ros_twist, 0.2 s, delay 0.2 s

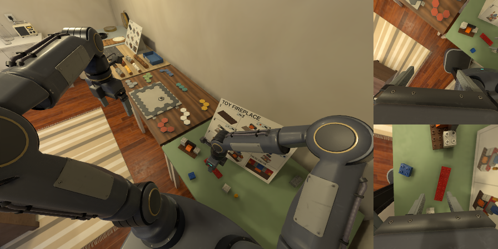R 375 39 83, 0 1 -100, 97 -24 0, 54. L 285 438 401, 0 0 -100, 0 -100 0, 110. Base. Camera 42 34 764, 59 27 -76, 42 -91 0

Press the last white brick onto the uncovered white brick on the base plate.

right_twist: {linear: {x: -0.097, y: -0.166, z: -0.034}, angular: {x: 0.01, y: -0.02, z: -0.05}}
right_gripper: {position: 0.054}
left_twist: {linear: {x: 0.000, y: 0.000, z: 0.000}, angular: {x: 0.00, y: 0.00, z: 0.00}}
left_gripper: {position: 0.110}
cmd_vel: {linear: {x: 0.000, y: 0.000}, angular: {z: 0.00}}
